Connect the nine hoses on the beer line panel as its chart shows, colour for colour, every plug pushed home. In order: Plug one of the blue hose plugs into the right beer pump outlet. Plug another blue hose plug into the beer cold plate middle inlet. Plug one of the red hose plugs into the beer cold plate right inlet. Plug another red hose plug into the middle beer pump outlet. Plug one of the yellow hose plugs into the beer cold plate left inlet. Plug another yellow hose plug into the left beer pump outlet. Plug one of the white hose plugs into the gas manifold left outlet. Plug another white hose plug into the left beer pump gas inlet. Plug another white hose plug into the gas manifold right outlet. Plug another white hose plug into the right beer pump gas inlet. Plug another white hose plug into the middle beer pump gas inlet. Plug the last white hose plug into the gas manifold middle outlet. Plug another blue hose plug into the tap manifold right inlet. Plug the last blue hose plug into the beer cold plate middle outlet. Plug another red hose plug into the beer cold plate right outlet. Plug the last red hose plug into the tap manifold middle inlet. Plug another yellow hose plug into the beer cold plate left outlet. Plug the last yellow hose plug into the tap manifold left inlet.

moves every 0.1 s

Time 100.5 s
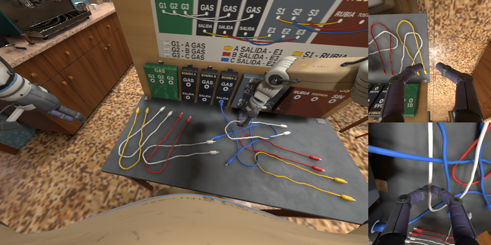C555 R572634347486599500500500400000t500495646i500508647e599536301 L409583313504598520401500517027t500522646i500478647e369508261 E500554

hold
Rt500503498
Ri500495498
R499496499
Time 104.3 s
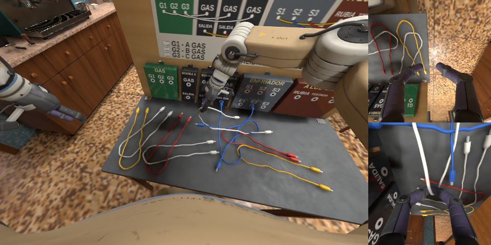C555 R521611352476597504482500402000t500497645i500507646e571529307 L409583313504598520401500517027t500522646i500478647e369508261 E500554

hold
hold
hold
hold
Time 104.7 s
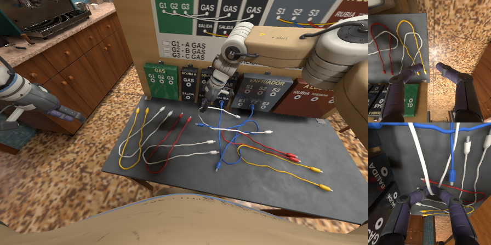C555 R521611352476597504482500402000t500497645i500507646e571529307 L409583313504598520401500517027t500522646i500478647e369508261 E500554

R502493498500501501500
R503486498501501502500
R505478497501502503500
R507472497501502504500
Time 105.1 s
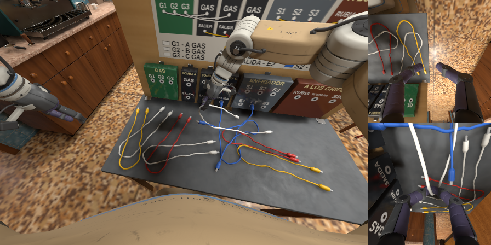C555 R522606351474596506481500402000t500497645i500507646e575526306 L409583313504598520401500517027t500522646i500478647e369508261 E500554

R508464496501503505500
R510459495501504506500e521479492
R512456495501505507500
R515456494501505508500
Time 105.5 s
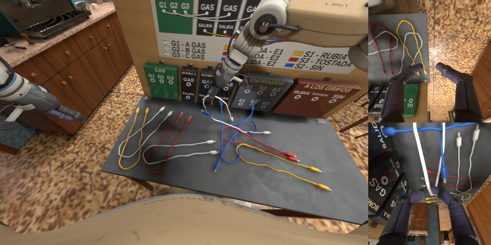C555 R525590350466594510475501403000t500497645i500507646e586518303 L409583313504598520401500517027t500522646i500478647e369508261 E500554

R518459493502505508500
R522460492502506509500
R525462491502506509500
R527463490503507509500
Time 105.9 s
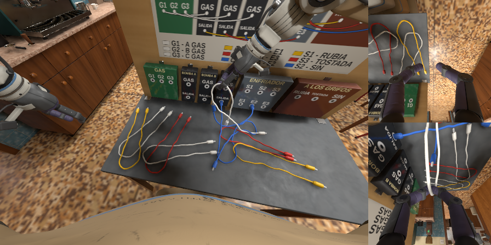C555 R532575348457589515468501405000t500497645i500507646e601514296 L409583313504598520401500517027t500522646i500478647e369508261 E500554

R528465490503507509500
R530467489503507510500
R531471489503507509500
R533472488504508509500
